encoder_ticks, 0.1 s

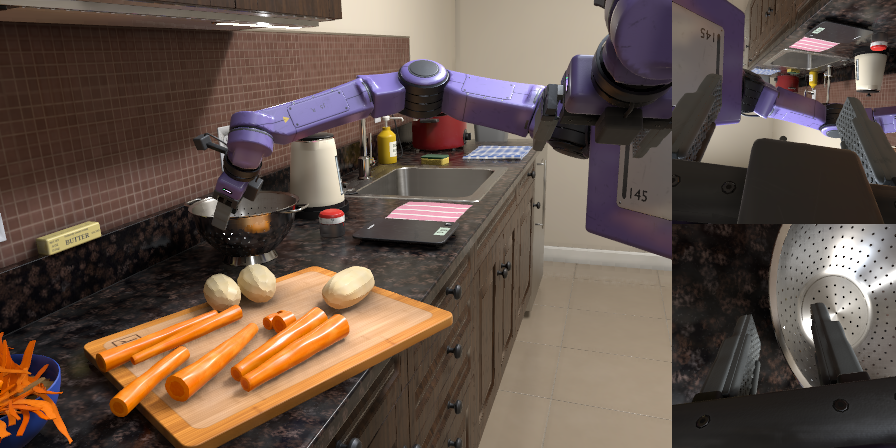R joints 115 44 45 57 57 83 22, 659 -558 130, 22 -58 -78, -57 -73 38, 42. L joints 108 59 95 117 130 86 -90, 338 60 306, -38 -74 -56, 85 -51 11, 94. Torso joints 772. Camera 812 563 402, -31 -91 -27, -94 34 -6
3351,2545,2564,2700,2694,2997,2301,42,3281,2724,3132,3380,3531,3021,1019,94,772

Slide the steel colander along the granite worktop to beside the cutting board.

3327,2545,2570,2680,2699,2974,2304,42,3281,2724,3132,3380,3531,3022,1018,94,772
